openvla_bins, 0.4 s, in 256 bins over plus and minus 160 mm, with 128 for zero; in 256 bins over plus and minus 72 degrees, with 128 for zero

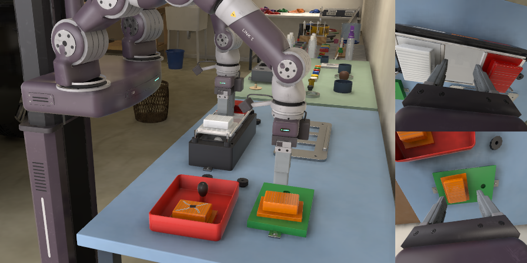R 179 82 936, -1 94 35, 25 -34 91, 72. L 84 -49 1310, -1 94 34, 32 -32 89, 62. Base. Camera 491, 0 -94 -33

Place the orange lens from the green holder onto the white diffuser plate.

129 148 123 128 128 128 195 128 132 128 128 128 128 180 128 128 128
